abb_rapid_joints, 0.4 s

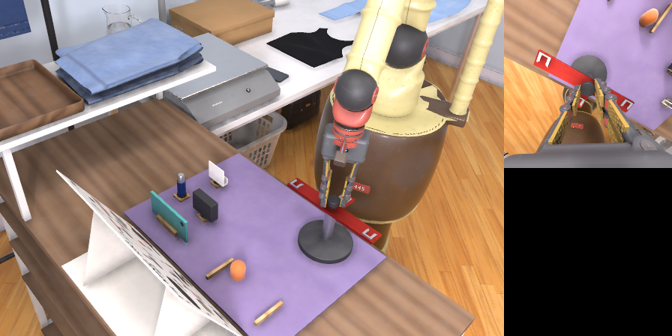R joints 3 -1 36 109 1 35 167, 467 -18 982, 0 0 -100, 18 -98 0, 29. Torso joints 259. Camera 1341 134 1741, -72 -30 -62, -42 91 5
MoveAbsJ [2.7,-1.2,36.3,109.2,0.6,35.4,166.7], vmax, fine, tool0;
g_MoveTo 29.5;
Set_torso [258.9];

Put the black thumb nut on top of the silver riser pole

MoveAbsJ [2.7,-1.1,36.4,109.2,0.6,35.4,165.6], vmax, fine, tool0;
g_MoveTo 44.5;
